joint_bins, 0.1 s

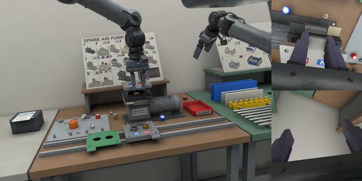R joints -19 2 5 138 -2 -82 -15, 416 -288 1135, 60 -8 -79, -17 96 -23, 94. L joints 85 33 -116 115 -65 -17 150, 363 147 1037, 2 0 -100, 34 94 1, 32. Torso joints 642. Base. Camera -491 621 1268, 85 -46 -24, -49 -87 -9

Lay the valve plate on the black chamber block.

128 128 128 128 128 128 128 255 124 128 127 124 132 125 124 0 128 128 128 128
